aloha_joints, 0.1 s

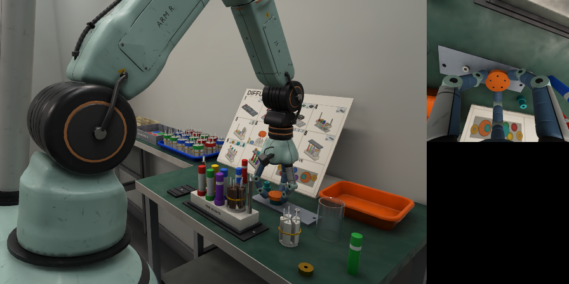R joints 0 25 113 0 32 -75, 427 0 35, 0 0 -100, 26 97 0, 38, tips 0 -28 146, 23 13 146, -23 13 146. Torso joints 232. Base. Camera -169 -441 360, 63 73 -25, 76 -65 0
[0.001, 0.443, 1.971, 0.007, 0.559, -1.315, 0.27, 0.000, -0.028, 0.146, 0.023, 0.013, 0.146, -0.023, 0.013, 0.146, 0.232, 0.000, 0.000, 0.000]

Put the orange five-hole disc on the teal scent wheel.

[0.001, 0.449, 1.975, 0.007, 0.545, -1.315, 0.16, 0.000, -0.018, 0.142, 0.010, 0.006, 0.141, -0.009, 0.006, 0.141, 0.232, 0.000, 0.000, 0.000]
